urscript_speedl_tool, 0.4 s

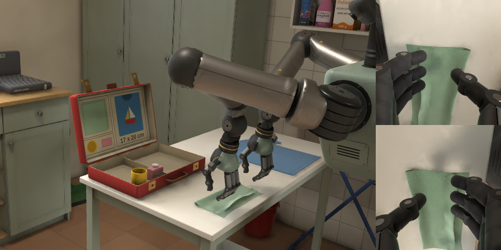R 264 588 1445, -14 98 10, 77 18 -61, 32, tips 0 -26 145, 23 25 146, 0 24 147, -23 24 147. L 126 587 1277, -14 98 11, -78 -18 60, 32, tips 0 26 145, 23 -24 147, 0 -24 147, -23 -25 146. Base. Camera 662, 2 28 96, 100 -6 0

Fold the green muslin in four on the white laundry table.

speedl(in_tool([0.006, -0.070, 0.032, -0.21, 0.01, 0.00]), a=5) # right
rq_move(204) # right
set_thumb([0.000, 0.019, -0.003]) # right
set_index([0.000, -0.009, 0.000]) # right
set_middle([0.000, -0.013, -0.001]) # right
set_ring([0.000, -0.013, -0.001]) # right
speedl(in_tool([-0.012, 0.072, 0.030, 0.22, -0.01, 0.00]), a=5) # left
rq_move(204) # left
set_thumb([0.000, -0.021, -0.003]) # left
set_index([0.000, 0.013, -0.001]) # left
set_middle([0.000, 0.013, -0.001]) # left
set_ring([0.000, 0.009, 0.000]) # left
set_base([0.000, 0.000, 0.000])
